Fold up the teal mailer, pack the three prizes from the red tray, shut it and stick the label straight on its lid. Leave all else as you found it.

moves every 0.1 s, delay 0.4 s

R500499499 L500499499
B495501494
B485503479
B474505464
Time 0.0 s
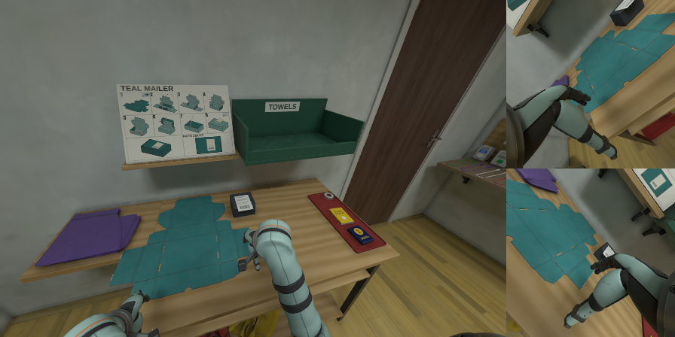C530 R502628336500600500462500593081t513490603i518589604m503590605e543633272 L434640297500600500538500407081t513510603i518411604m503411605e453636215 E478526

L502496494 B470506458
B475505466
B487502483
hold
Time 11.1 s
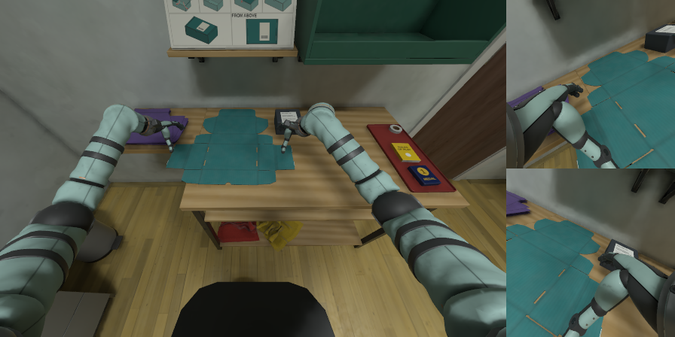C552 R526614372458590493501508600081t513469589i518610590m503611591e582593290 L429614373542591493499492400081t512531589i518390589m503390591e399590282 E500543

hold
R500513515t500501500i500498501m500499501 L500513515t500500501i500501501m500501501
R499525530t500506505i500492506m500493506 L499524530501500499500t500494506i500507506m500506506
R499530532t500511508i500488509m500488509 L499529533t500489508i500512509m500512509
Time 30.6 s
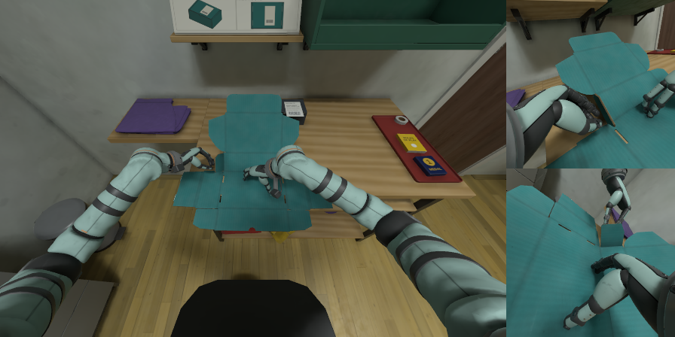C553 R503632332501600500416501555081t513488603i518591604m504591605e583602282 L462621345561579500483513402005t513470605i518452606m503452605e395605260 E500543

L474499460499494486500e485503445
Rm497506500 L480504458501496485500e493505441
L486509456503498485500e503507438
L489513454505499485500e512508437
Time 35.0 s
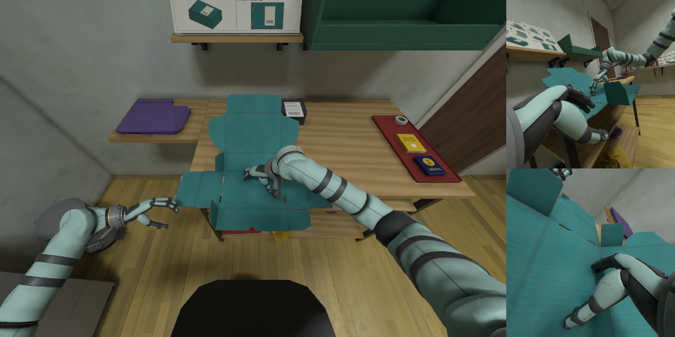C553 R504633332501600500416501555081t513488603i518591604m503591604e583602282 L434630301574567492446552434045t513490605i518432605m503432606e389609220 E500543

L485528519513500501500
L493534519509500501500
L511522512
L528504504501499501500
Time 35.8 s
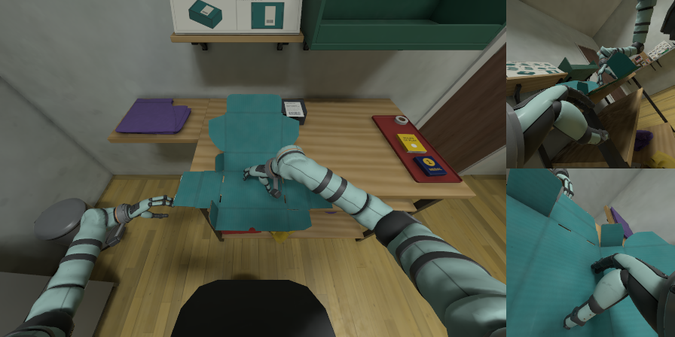C553 R504632332501600500416500555081t513488603i518591604m504591605e584602282 L427646314574566515444572459046t513490605i518432605m503432606e399617233 E500543

L524478500
L521477501500500500500e505503497
L519475503499501502500e501501502
Rm498503500 L517473505499503504500
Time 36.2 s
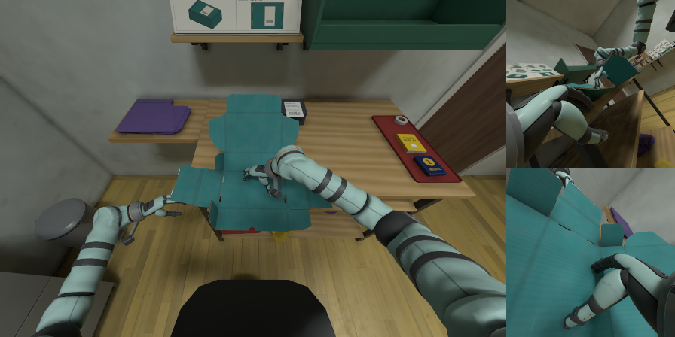C553 R504633332501600500416501555081t513488603i518591604m504591605e583602282 L440639314574566515444572459045t513490605i518432605m503432606e403619229 E500543

L517471508498505508500m501499499
L518469510497507512500
L517471512497508514500i500498500m500499500
L516473513497509516500
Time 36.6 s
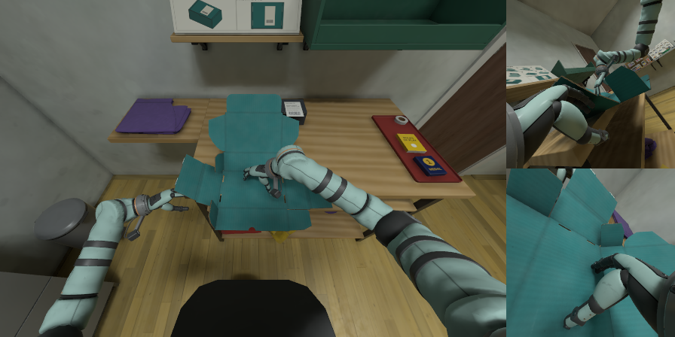C553 R504632332501600500416501555081t513488603i518591604m504592605e583602282 L449628314572569513441569459045t513490605i518432605m503432606e402619230 E500543

L516475512498510517500
L516477511499510517500
Rm498503501 L517479511500509516500
L518481510501509517500
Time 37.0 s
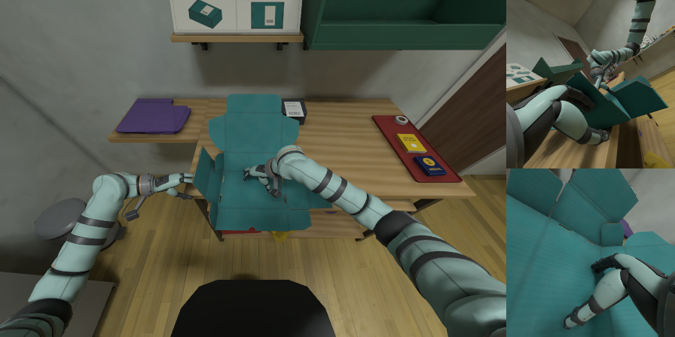C553 R504633332501600500416501555081t513488603i518591604m503591604e584602282 L456617319556583502423553464045t513490605i518433605m504432605e393611245 E500543

L517481508500507518500
L515481507500505518500e506472538
L513481506500502518500
L511481505499499518500
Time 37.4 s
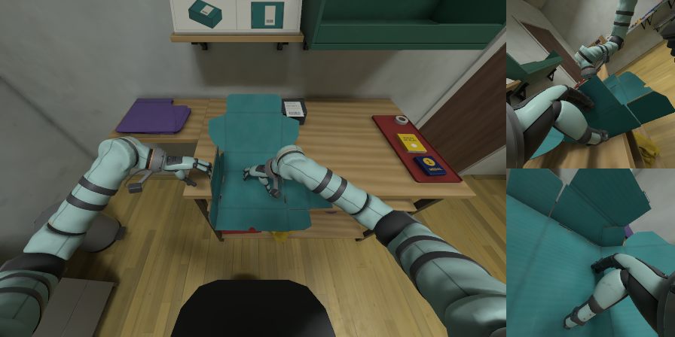C553 R504633332501600500416501555081t513488603i518591604m503591604e584602282 L463608323532595495407530477046t513490605i518431605m504432605e390598265 E500543

L510481504499497519500
L511480505500496519500
Rm498502502 L513478506500495518500m500498501
L514478506500495517500m500499500
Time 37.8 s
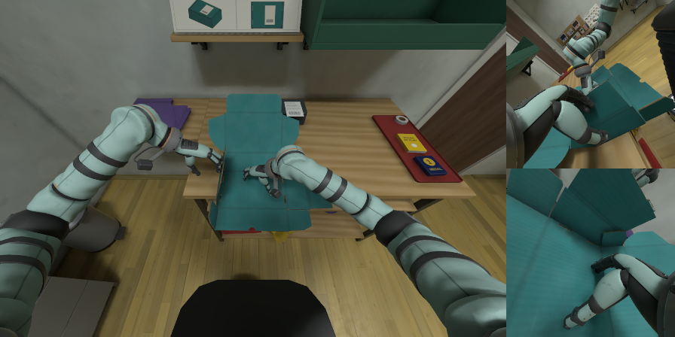C553 R504632332501600500416501555081t513488603i518591604m503591604e583602281 L467600326504600493402502480046t513490605i518431605m504432605e393584281 E500543

L509486505500497510500m500501500
L504494502500499503500m500501500
Rm498502501
hold
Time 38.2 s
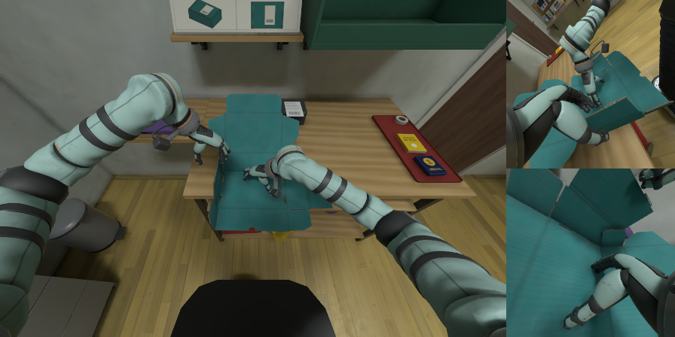C553 R503632332501600500416501555081t513488603i518591604m503592605e583602282 L472591328476597492407475473047t513490605i518431605m503431606e400566294 E500543

L499500500
Rm498502500
R501504500t500502501i500498501m499496501 L500501501500499499500t500503500i500497500m500497500
R500485500498500497500t500508502i500492502m500490501 L505510503500496496500t500508500i500492500m500491500
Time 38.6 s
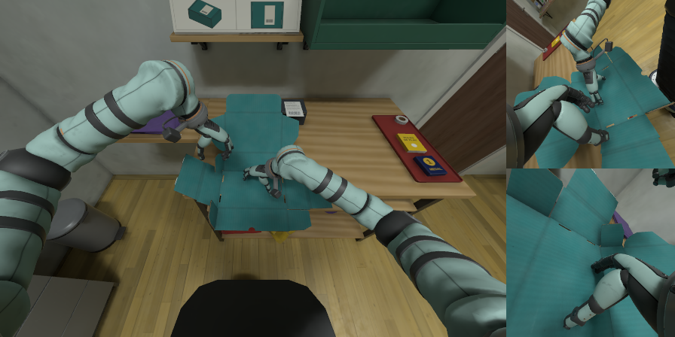C553 R504632332501600500416500555081t513488603i518591604m503591605e583602281 L473590328473596492408472472046t513490605i518431605m504432606e402564295 E500543

R501464500498501499500t500511502i500488502m500486501 L510519505500493492500t500513500i500487500m500486500
R506456499497504503500t500510501i500490501m500489500 L512521504500491491500t500516499i500487500m500484500e504530493
R515462499495507506500t500511500i500490500m500489500 L514521502501491492500t500515498i500486498m500486499
R527476502491511509500t500511500i500490500m500489500 L516521501503492493500
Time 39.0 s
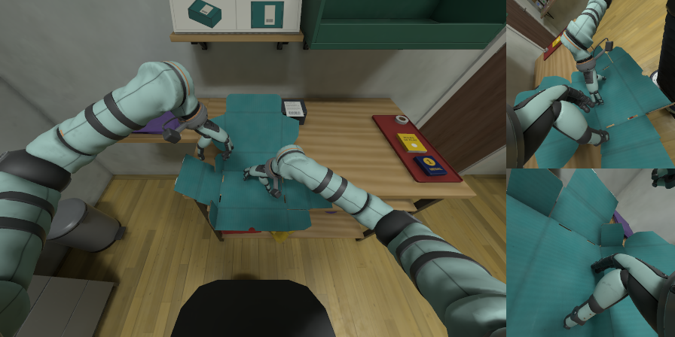C553 R504630331502600499416502555081t513491604i518588605m503588606e584601282 L474592328476597491408475470052t513493605i518428605m503428606e402566294 E500543

R536488505486515512500t500511500i500490500m500488500 L517520502504494494500
R541495507484518513500t500511500i500489500m500488500 L517521502504495495500
R542497507484519513500t500510500i500489500m500487500 L517522501504496496500
R541497506484519513500t500510500i500488500m500487500 L516522500505496497500
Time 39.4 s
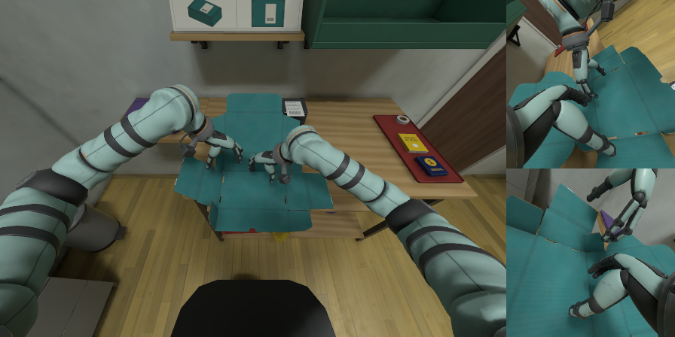C553 R510615331493599492423499563056t513505605i518573606m503573606e591594284 L481602330489599491410486458081t513510603i518411604m503411605e404578291 E500543

R541497506484518512500t500510500i500487500m500487500e520499481 L515522499505497498500
R541498508484517512500t500511499m500493499 L513523498503498498500
R540501512485516513500t500511499i500493499m500495499 L511524499502499498500
R537509521488512515500t500504499i500495499m500497499 L509523500
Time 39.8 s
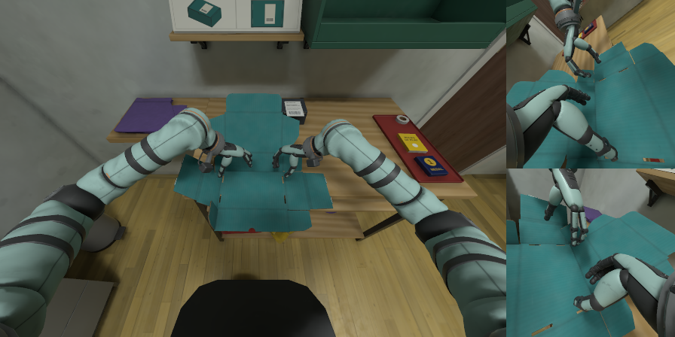C553 R527613334468591474443503582029t513517605i518560606m503557606e603593275 L488612331496600496413495451081t513512603i518409604m503409605e407587288 E500543

R534516529491508516500t501513495i499488495m500493497 L507522499
R530521534493506515500t500502500i500499500m500499500 L506519499
R524525535494504513500t501506498i500497499m500498499 L504516499e508512494
R508528531497503509500t502517493i499490496m500495498 L502513499
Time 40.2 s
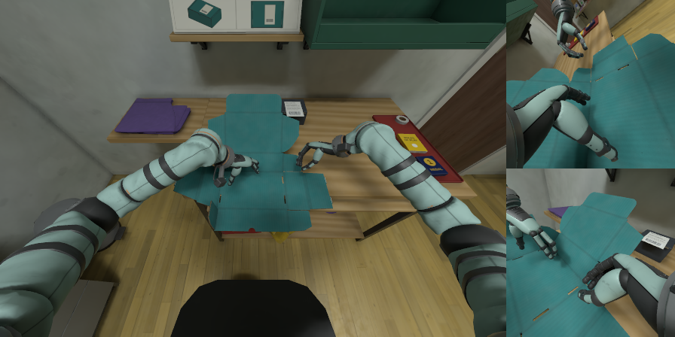C553 R544614340443574465461513591008t513528604i518549605m503549605e609593269 L493623331498600499414498449081t513512603i518409604m503409605e412595285 E500543

R490528524499502504500t500497502i500503501m500502501 L500511499500500501500
R470520515t500497501i500501500m500502501 L500509499499500502500
R459511508t500494503i501503501m500504502 L500509499
R471504504i501502501
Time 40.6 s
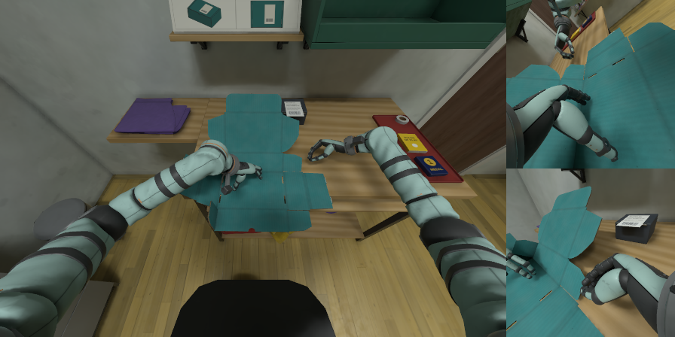C553 R554624355426557463465514593000t513536602i517544604m503544603e599595276 L495631331498600499414498449081t513512603i518409604m503409605e414600282 E500543

R489501502 L499508499498500502500m501499501
hold
hold
Lm501500502
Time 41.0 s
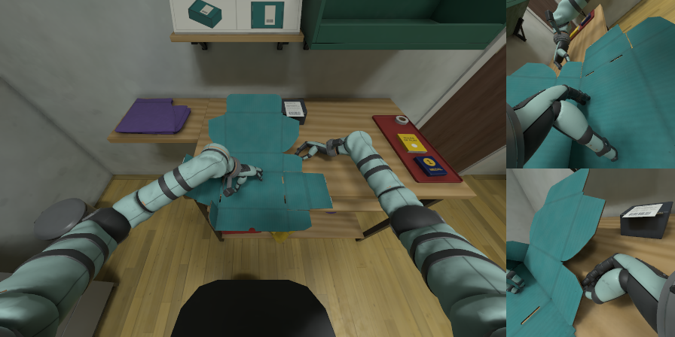C553 R542630360426557464465514593003t513531604i517547605m503547605e590597283 L496633332499600500414499449081t513512603i518409604m503409603e416601283 E500543

R500498497501500499500
R501489485506504496500 Lm501499503
R499479472512508492500
R492477467516510489500e532514457
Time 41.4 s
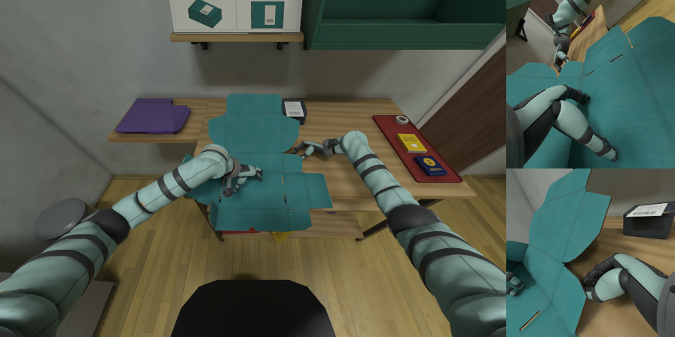C553 R541630361426557464465514593004t512531605i518548605m503547605e589597283 L496633332499600500414499449081t513512603i518409604m503409603e415601282 E500543

R484480470517511488500e519512464 Lm500499502
R475485478518512489500t501500499e504514474
R468490485518512489500e487522482
R464497494519512490500t501500500
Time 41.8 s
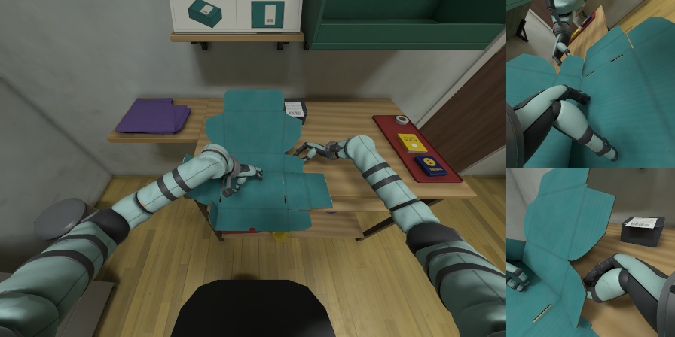C553 R540624351431570482476502597004t512531605i518548605m503547605e601602269 L496632332499600500414500449081t513512603i518409604m503409604e415601282 E500543

R463503502520512490500 Lm501498502
R467509508519511491500
R475512510515509492500i500502500 Lm501498501
R497503502502502498500i500502501
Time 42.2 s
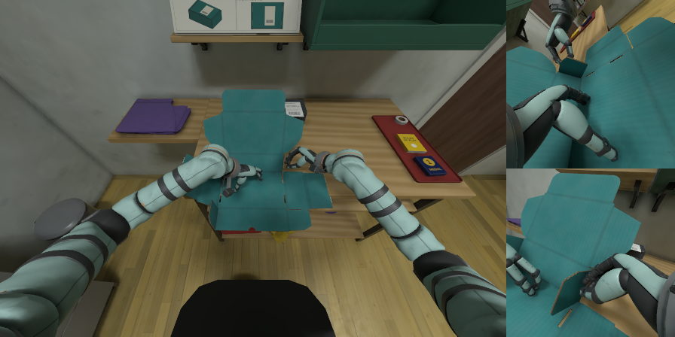C553 R528621346444581515493477597004t513531604i518547605m503547605e596611260 L496632332499600501414500449081t513512603i518409604m503409605e415601283 E500543

R518491493490494505500i500501500m500501500
R529489492484490508500
R534492495483489508500
R537496499485491507500
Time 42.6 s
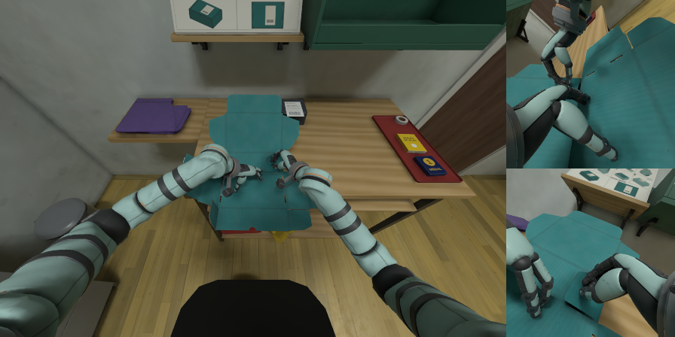C553 R520623349454582535501461592004t513531604i518548605m503547605e583620256 L496632332500600501414500449081t513512603i518409604m504408605e416601283 E500543

R536499503488493506500
R523500503493496503500
hold
R501499500 Lm500498501
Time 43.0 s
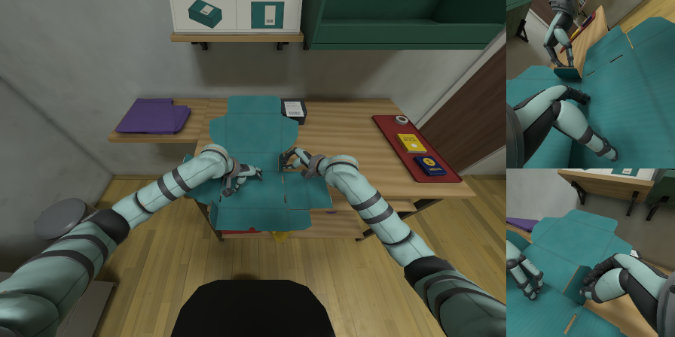C553 R532620345442581510491482598005t513531604i518548605m503548605e601608260 L496632332499600501414500449081t513512603i518409604m504409605e415601283 E500543

hold
hold
hold
R507496479508494497500t500497500i500503500m500503500 L500494498494497507500t500502499i500498499m500496500
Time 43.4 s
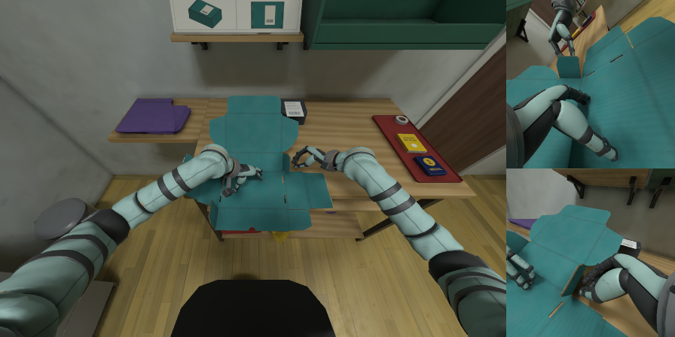C553 R538620346439579503488487598005t513531604i518548605m503548605e606604260 L496632332499600501414500449081t513512603i518409604m504409604e415601283 E500543

R513493457516488494500t500491500i500508500m500509500 L501482495490493510500i500497498m500495499
R515492447519487494500t500486500i500513500m500514500 L503479492488488513500
R512492445519487494500t500483500i500516500m500516500e522492448 L501484489486484516500t500501499m500500499
R502494448520486496500t500487500i500513500m500512500e515494452 L500488489484483516500t500501499m500502499
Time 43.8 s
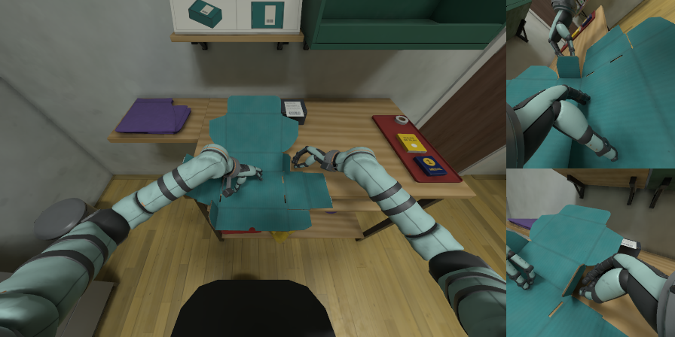C553 R540620342441580504484483597006t513530605i518549605m503549605e609603256 L496632331497600498415496447081t513512603i518409604m504407605e416600283 E500543

R490497451521485499500e509495457 L500490490484483516500
R478501455521485502500 L500492490485483516500
R470502457522485504500 L500492490485482515500
R468503457522485505500e497502477 L499492490485482515500
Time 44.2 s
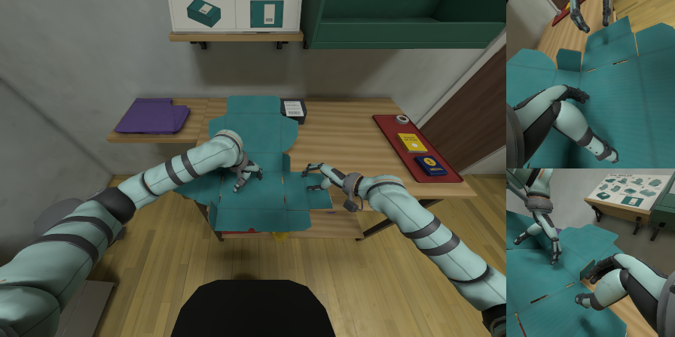C553 R543617320446582518464458583039t513514605i518565605m503566605e617601233 L495625327479594475432467434081t513514601i518407602m503406603e422589294 E500543

R467505459522487505500 L499493490486484514500
R465511463520490506500 L499498492489488510500
R463518468518492507500 L499505495493492507500
R465525477514495506500 L499511497
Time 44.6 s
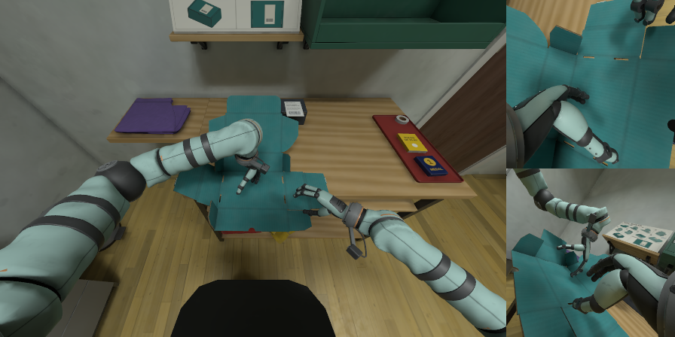C553 R532618301437572530450433555045t513511605i518568605m503568605e618601219 L495621322468579447462438431081t513515601i518406602m503407603e431576302 E500543

R469530488509498504500 L499514499499499500500
R478528506504502502500 L500509499
R488521521501506501500 Lm500498500
R495511517 L498507497
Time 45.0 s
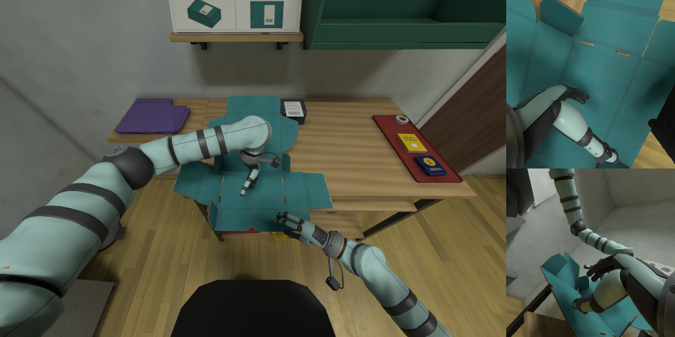C553 R517626289428556540452417529045t513511605i518568605m503568605e594616202 L495623319467568435479427435081t513515601i518406602m503406603e436573304 E500543

R498503506499502499500 Li501494498m501496500
hold
Li502491497m501493499
Li502490497
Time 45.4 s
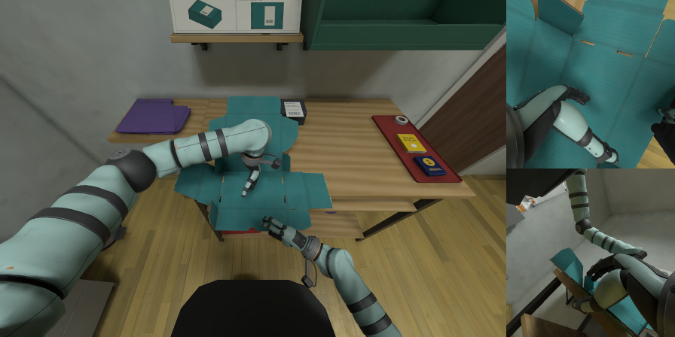C553 R511635294428552546456415528045t513511605i518568605m503568605e581622203 L496624321468570436478429433081t513515601i517412603m503410604e436574304 E500543

Li502490496m501492498
Li502489495m501492498
R499498501 Li502488494m501492498
Li502487493m501491498
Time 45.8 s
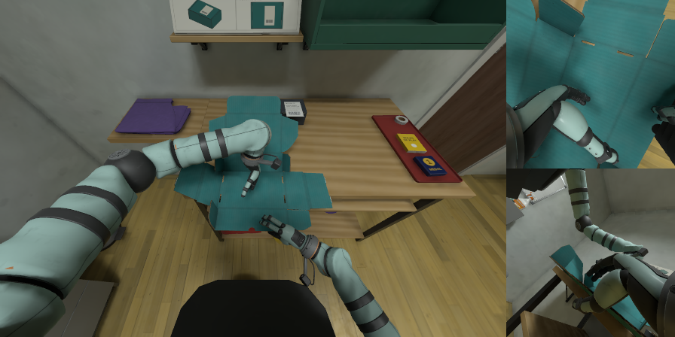C553 R511635294429553546456415529045t513511605i518568605m503568605e581622204 L496624321468570436478429433081t513515601i517412604m503410604e436574304 E500543

R500499501 Li503486492
Li503485492
Li503484491m501490498
R500491502 Li503484490
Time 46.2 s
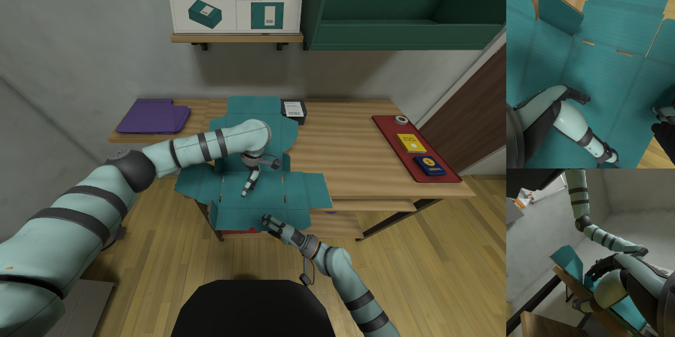C553 R511635295429553546456415529045t513511605i518568605m503568605e581622204 L496624321468570436478429433081t513515601i517411604m503409603e436574304 E500543

R500477506 Li503483489m501490498
R500469510499500499500 Li503484489m501490498
R499467512497500498500 Lm500489498
R499469517496500498500t497502500e538490541
R499472523495501498500t497504500e532490547 Li502487494m501488498
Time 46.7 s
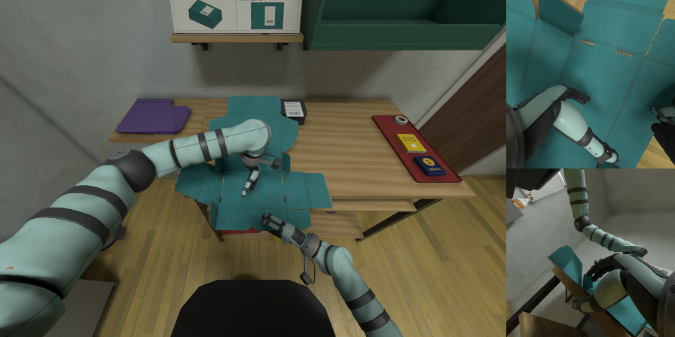C553 R511631296429553546455415529046t514510605i518568605m503568605e584622206 L496624321468570436478429433081t513515601i518409602m504408603e436574304 E500543

R499477529494501498500t496505500 Li502488496m501488498
R499483533493501498500 Li502489497
R499490527494502498500t495508499 L497508496500500500500m501488497
R500495514t495509499 L496510493507500498500i502490496m501488497
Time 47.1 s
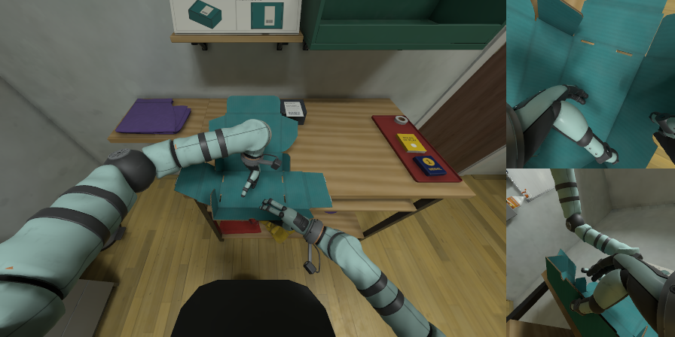C553 R511618303431558543453419535049t515506605i518568605m503568605e598618222 L495624321468570436478429433081t513515601i518406598m503408603e436574304 E500543

R500497505t495510499 L496511491511501497500i501490496
R500499502500500499500 L496512491512501496500
R508500496t496509499 L497511492508500497500t500497501i500497499m500498500e488515492
R523501488502500500500 L497508495502500499500t500500501i500503501
